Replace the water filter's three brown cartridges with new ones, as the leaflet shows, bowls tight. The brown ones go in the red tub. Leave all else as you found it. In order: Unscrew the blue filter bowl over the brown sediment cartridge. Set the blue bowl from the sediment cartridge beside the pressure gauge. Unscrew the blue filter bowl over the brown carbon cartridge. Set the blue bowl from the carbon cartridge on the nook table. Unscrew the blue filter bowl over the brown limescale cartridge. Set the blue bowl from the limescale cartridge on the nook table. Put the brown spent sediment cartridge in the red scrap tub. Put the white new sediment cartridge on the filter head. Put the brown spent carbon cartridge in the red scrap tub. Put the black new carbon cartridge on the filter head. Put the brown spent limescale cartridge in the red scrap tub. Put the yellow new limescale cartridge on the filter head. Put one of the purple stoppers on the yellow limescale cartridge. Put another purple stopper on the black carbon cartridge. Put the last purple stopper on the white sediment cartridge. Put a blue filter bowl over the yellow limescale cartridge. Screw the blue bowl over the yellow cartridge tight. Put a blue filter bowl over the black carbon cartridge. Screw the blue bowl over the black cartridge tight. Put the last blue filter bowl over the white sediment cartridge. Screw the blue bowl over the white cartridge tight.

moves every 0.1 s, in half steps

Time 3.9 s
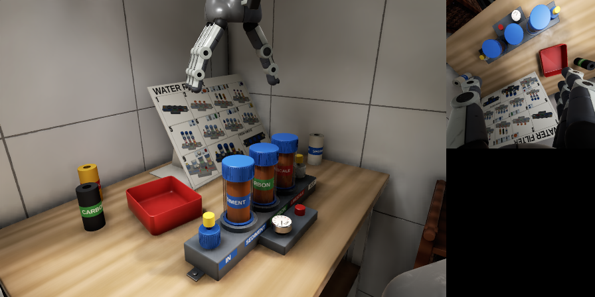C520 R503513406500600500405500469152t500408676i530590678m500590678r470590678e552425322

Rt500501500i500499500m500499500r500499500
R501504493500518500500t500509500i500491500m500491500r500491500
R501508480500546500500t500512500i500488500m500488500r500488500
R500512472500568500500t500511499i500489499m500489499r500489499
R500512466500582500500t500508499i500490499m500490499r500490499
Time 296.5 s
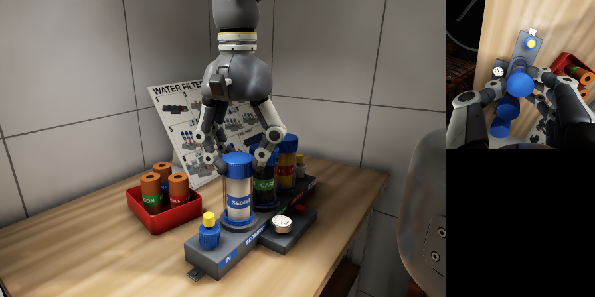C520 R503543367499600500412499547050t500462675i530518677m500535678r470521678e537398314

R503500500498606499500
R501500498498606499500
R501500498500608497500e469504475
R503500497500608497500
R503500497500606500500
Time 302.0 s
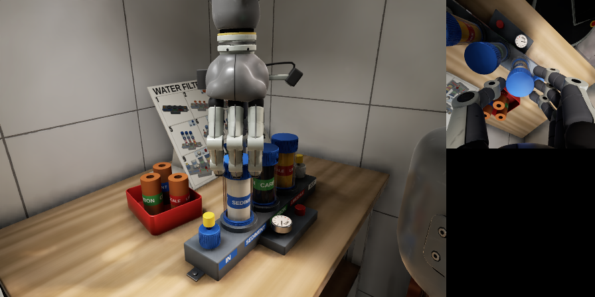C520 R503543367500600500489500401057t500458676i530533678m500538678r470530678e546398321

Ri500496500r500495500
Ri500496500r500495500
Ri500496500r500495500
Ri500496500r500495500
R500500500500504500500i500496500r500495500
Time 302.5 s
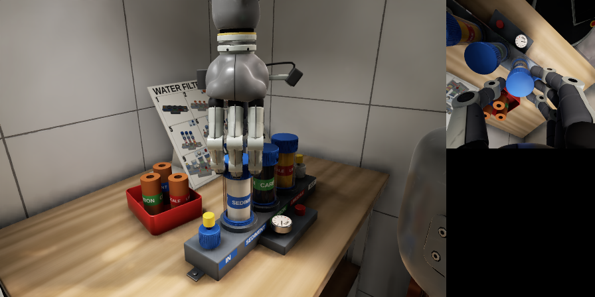C520 R503543367500600500488500401057t500458676i530527678m500538678r470523678e545398321

R500500500500528500500i500496500r500495500
R500500500500556500500i500496500r500495500e485500487
R500500500500580500500i500496501r500500499
R502500501500598500500i500496500r500500499
R502500501500606500500i500495500
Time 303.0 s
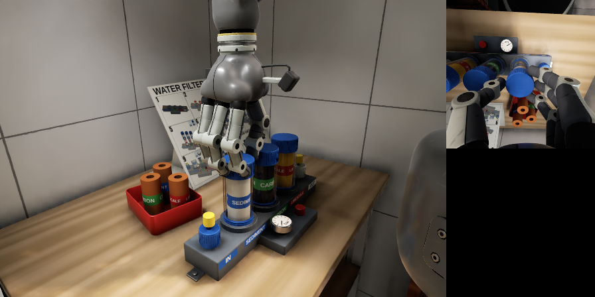C520 R503544367500600500427500431057t500458676i530521678m500538678r470523678e542398319

R500500500500608500500i500498500
R500500500500608500500t500512498i500495498m500494499r500493498
R502500501500606500500t500524494i500490496m500487498r500487496e471502479
R502500501500606500500t500533489i500485493m500483496r500481493
R500500500501608498500t500530490i500485494m500483496
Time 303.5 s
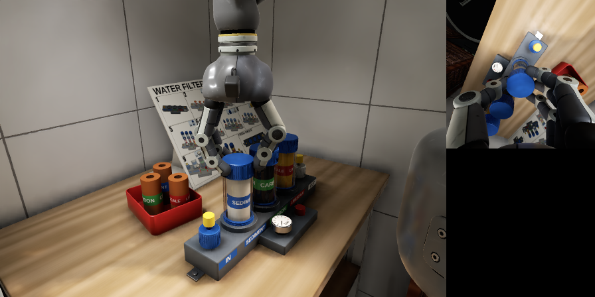C520 R503544367499600500404500528051t500462675i530518677m500536678r470522678e535398313

R502500501501608498500t500531490i500483494m500481496r500480493
R502498501500606500500
R502498501498606499500
R503500500498606499500
R503500500500608500500
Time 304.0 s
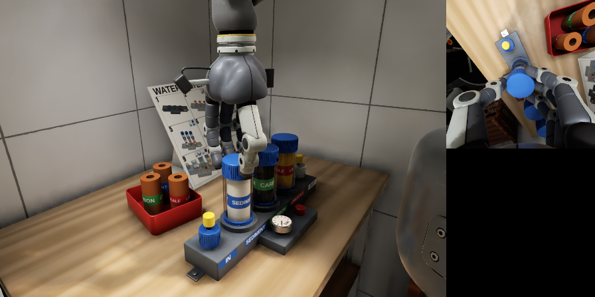C520 R502544367500600500475500597050t500462675i530517677m500536678r470522678e528399308

R504500498500608500500e466510475
R504500498498606499500
R503500497498606499500
R503500497498608499500
R503500497498608499500
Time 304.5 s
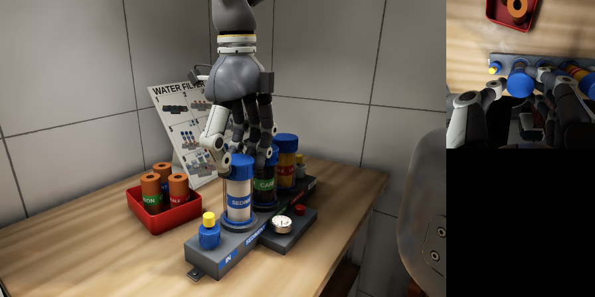C520 R503544368500600500571500570050t500462675i530517677m500536678r470522678e518403302

R503500497500606500500
R501500496499606502500e457524467
R501500496499608502500
R501500496498608499500
R501500496500606500500
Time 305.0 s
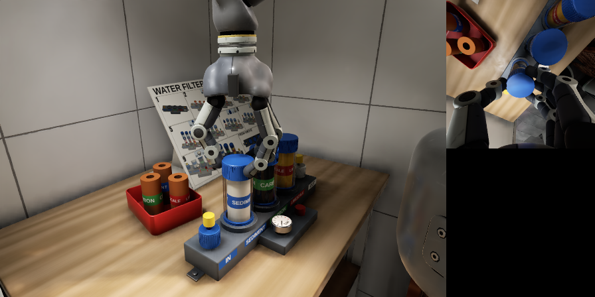C520 R503544368500600500597500474050t500462675i530517677m500536678r470522678e506410293

R498500496500600500500t500524493i500489496m500486497r500485495
R498500496499564502500t500508498i500496499m500495499r500495499
R498500496499524502500t500499500i500501500m500501500r500501500
Rt500498500i500502500m500502500r500502500
R497496497500498500500t500497500i500503500m500503500r500503500
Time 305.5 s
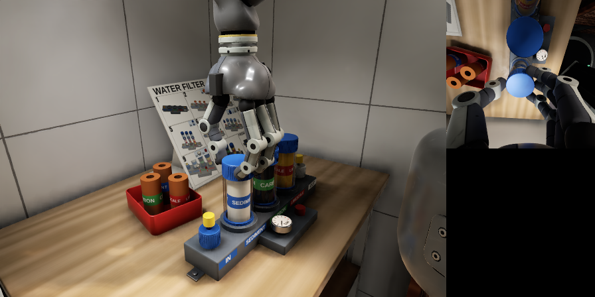C520 R503544368500600500579500438055t500459675i530519678m500538678r470524678e500415289

R497482497500488500500t500497500i500504500m500504500r500504500
R500470497500472500500t500491500i500517500m500510500r500518499
R501472498500438500500t500494500i500525499m500508500r500518499
R501484498500406500500t500498500i500521499m500503500r500513499
R500494500498394499500t500502500i500509500m500497500r500505500
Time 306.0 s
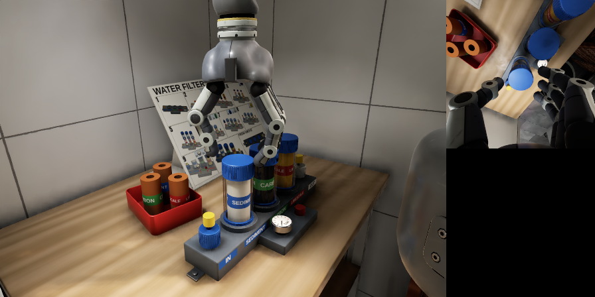C520 R503538367500600500599500490069t500453675i530544678m500546678r470541678e509408290

R500498500498394499500m500496500
R500498500499394502500i500498500
R501498498499394502500i500498500
R501500498500394500500m500499500
R500500500500394500500
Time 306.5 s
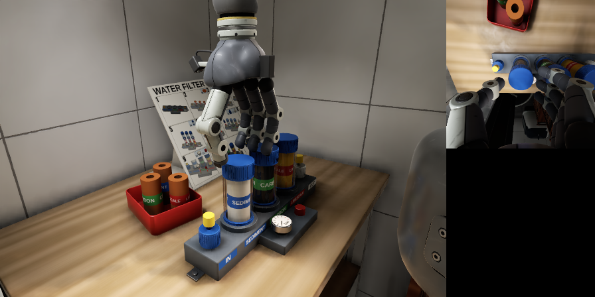C520 R503538367500600500560500580064t500455676i530542678m500543678r470542678e521400299

R500500500500394500500e529488521
R502500501500394500500
R500500500500396500500
R500498500499396502500
R501500498499394502500
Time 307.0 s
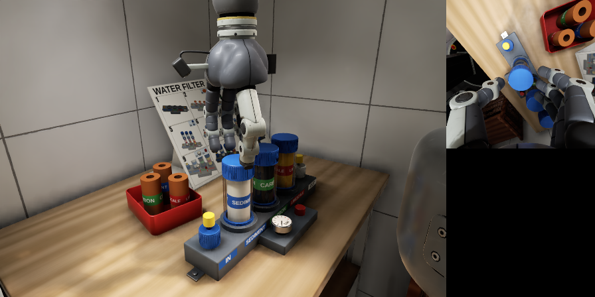C520 R503538367500600500462500592064t500455676i530542678m500542678r470542678e530397305

R500500500500394500500
R500500500500394500500
R500500500500394500500e517498514
R502500501500394500500
R500500500500394500500
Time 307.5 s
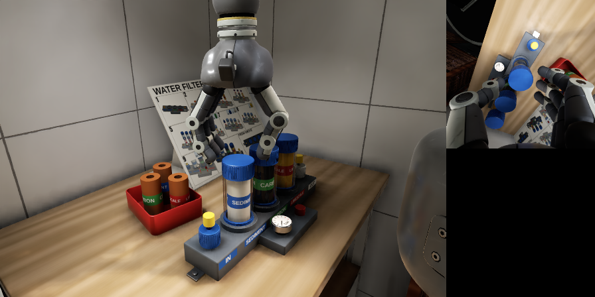C520 R503538367500600500401500514064t500455676i530542678m500542678r470542678e536396310

R500500500500394500500
R500498500500394500500
R500498500500394500500
R500500500500394500500
R502504501500394500500e513502513
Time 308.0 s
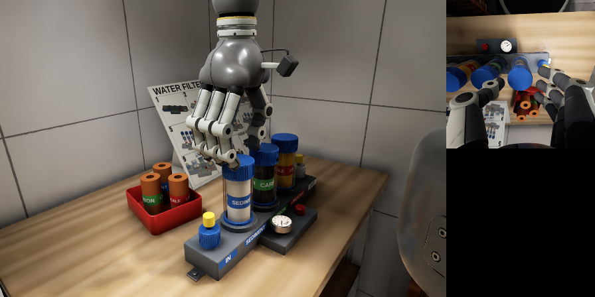C520 R503538367500600500437500422064t500455676i530542678m500542678r470542678e542396314

R502508501500400500500
R500520500500420500500
R500528500500446500500t500504500i500496500m500496500r500496500
R500522500500472500500t500505500i500495500m500495500r500495500
R498512499500488500500i500495500m500495500r500495500
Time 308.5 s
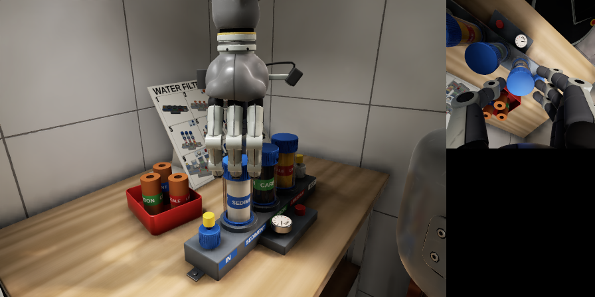C520 R503544367500600500488500401057t500458676i530539678m500539678r470539678e543398319

R501504498t500505500i500495500m500495500r500495500
Rt500499500i500495500m500495500r500495500
Rt500499500i500495500m500499500r500495500
Ri500495500r500495500
Ri500495500r500495500
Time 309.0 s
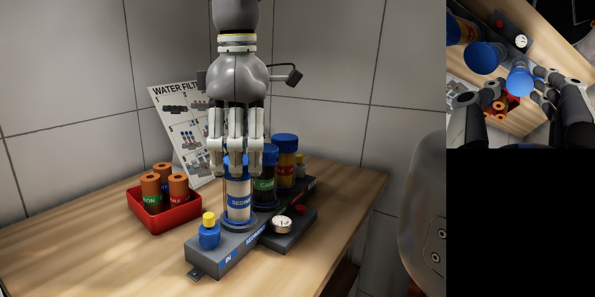C520 R503544367500600500489500401056t500458676i530532678m500537678r470532678e543398320

Ri500495500r500495500
Ri500495500r500495500
Ri500495500r500495500
Ri500495500r500495500
Ri500495500r500495500
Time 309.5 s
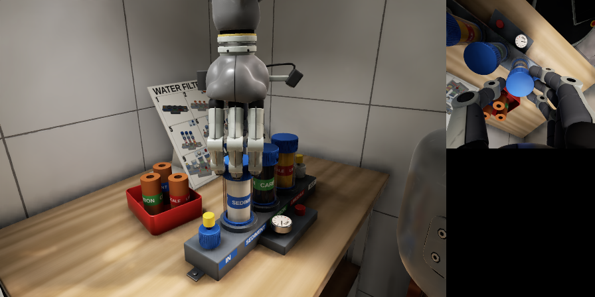C520 R503544367500600500489500401056t500458676i530524678m500538678r470524678e543398320

R500500500500504500500i500495500r500495500
R500500500500528500500i500495500r500495500
R500500500500554500500i500495500r500499500
R500500500500580500500t500506499i500498499m500496499r500497499
R500500503500596500500t500519496i500493497m500490498r500491497
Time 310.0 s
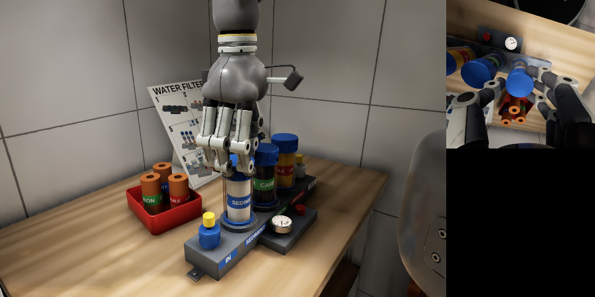C520 R503544367500600500443500418054t500459675i530519678m500537678r470522678e541398318

R499500502500602500500t500530491i500488495m500484496r500484494e474500481
R500500500500604500500t500531490i500485494m500482496r500482493
R500500500500604500500t500531490i500484494m500480495r500480493
R500500500500604500500t500531490r500481493
R500500500500604500500m500480495
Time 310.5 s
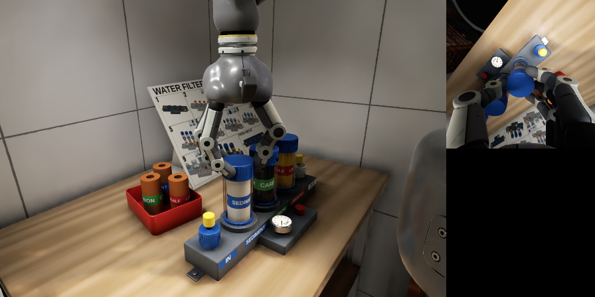C520 R503544367499600500400499504051t500462675i530518677m500536678r470521678e535398314

R500500500501604498500e469504477
R502500501498604499500
R502500501500604500500
R503500500500604500500
R503500500500604500500e469510475
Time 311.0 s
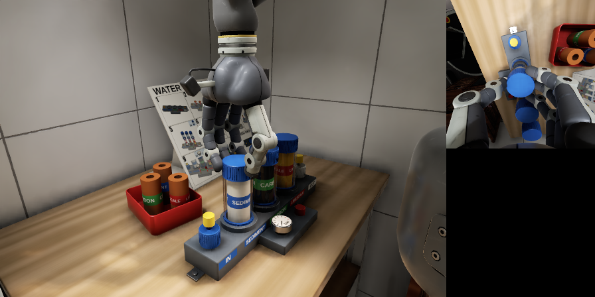C520 R503544367499600500450500587051t500462675i530518677m500536678r470521678e527400308

R501500498498604499500
R501500498498598499500
R501500498500572500500
R503498497500546500500
R503498497498536499500
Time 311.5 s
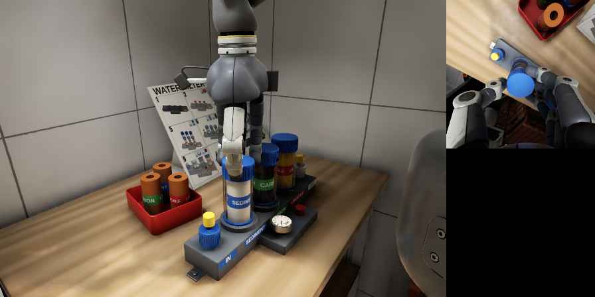C520 R503544368500600500519500598051t500462675i530518677m500536678r470521678e520402303

R503500497498534499500
R503500497500532500500
R503500497500532500500
R503500497498532499500
R503498497498532499500
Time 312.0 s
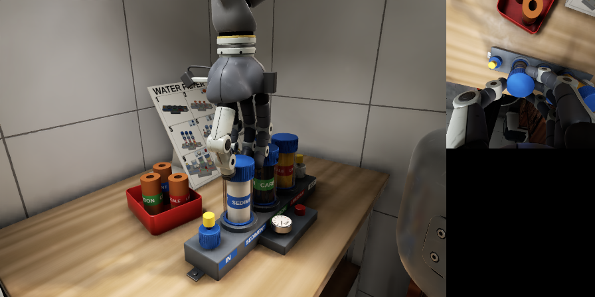C520 R503544368500600500549500587051t500462675i530518677m500536678r470521678e517404301

R503498497499532502500
R503500497499534502500e483508489
R503500497500534500500
R501498496498534499500
R501498496497536500500
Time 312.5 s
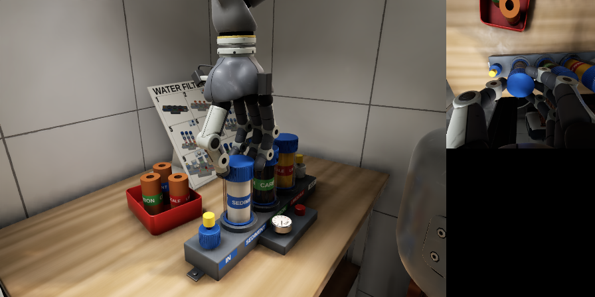C520 R503544368500600500573500568051t500462675i530517677m500536678r470521678e513406298

R501498496499536502500
R501498496500536500500i500488495
R501500498500496500500
Ri500491497m500480495r500477492
hold
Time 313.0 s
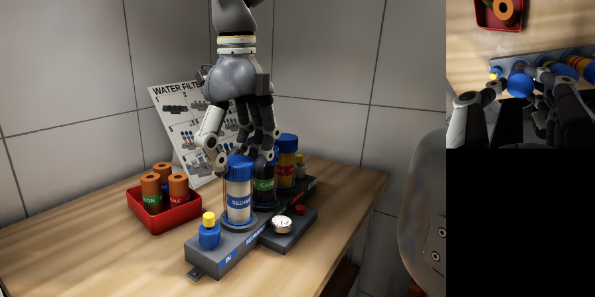C520 R503544368500600500578500563050t500462675i530515677m500536678r470522678e512406297

hold
hold
R501500498500512500500
R501500498500520500500t500524493i500492497m500485497r500484495
R501500498500516500500t500508498i500498499m500495499r500494498
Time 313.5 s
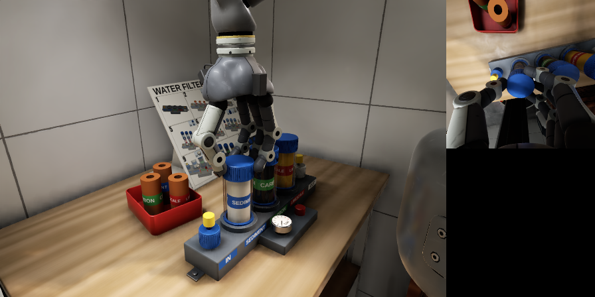C520 R502544368500600501582499557051t500462675i530514677m500536678r470524679e511407296

R501500498499512502500t500499500i500502500m500501500r500499500
R503500497499510502500t500498500i500503500m500502500r500501500
Rt500497500i500505500m500503500r500501499
Rt500496500i500507500m500504500r500502499
Rt500488500i500523501m500512500r500518499
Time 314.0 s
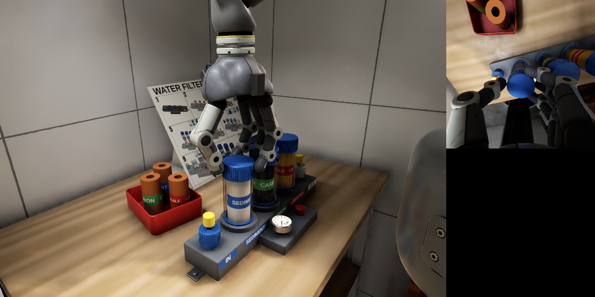C520 R502544368500600500585500553060t500458675i530517676m500541678r470528678e511407297

Rt500491501i500535501m500510500r500522499
Rt500495501i500531500m500505500r500517499
Rt500501501i500516500m500501500r500505500
R505494504t500503500i500514500m500497500r500499500
R506474505i500514501
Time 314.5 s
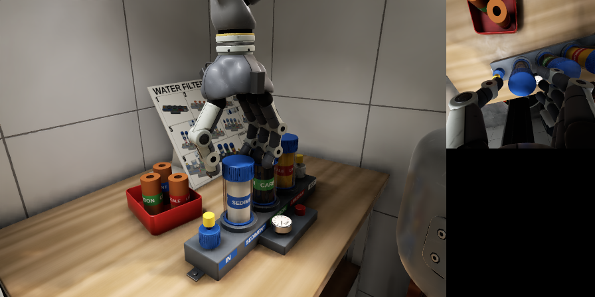C520 R502543367500600500585500553071t500452676i530541677m500547678r470546678e511407296

R506450502t500494500i500522501m500504500r500506500
R504428498t500487500i500527499m500512500r500513500
R505420497t500487500i500513500m500512500
R512430492i500501500
R521448484i500493501e543474470
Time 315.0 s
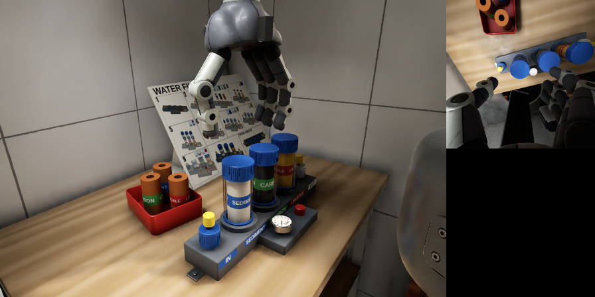C520 R505524366499600501585500552094t500440676i530563678m500558678r470558678e522398289

R533470473
R537484468
R530486476
R518486484
R506492492
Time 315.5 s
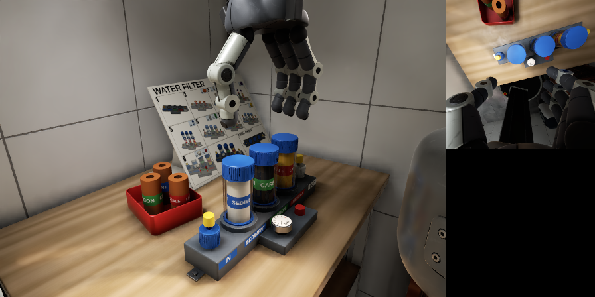C520 R512519360499600500585500553095t500440676i530559678m500558678r470558678e534392283

R503498497
hold
hold
hold
hold
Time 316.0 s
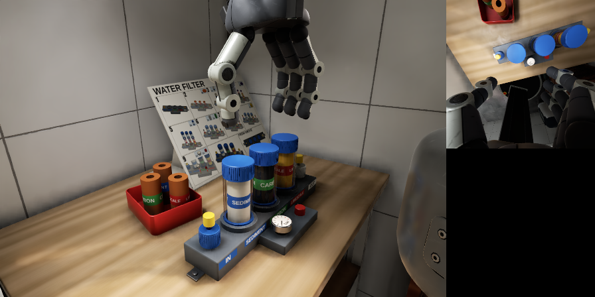C520 R512519360500600500585500553095t500440676i530559678m500558678r470558678e535392283

hold
hold
hold
hold
hold
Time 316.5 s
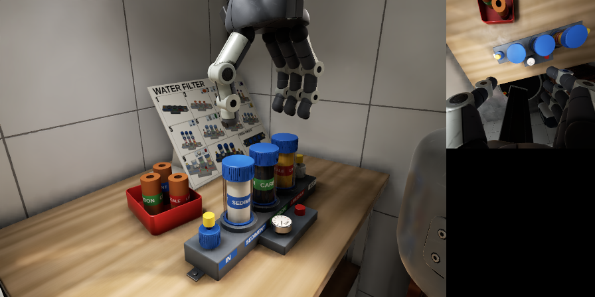C520 R512519360500600500585500553095t500440676i530559678m500558678r470558678e535392283

done
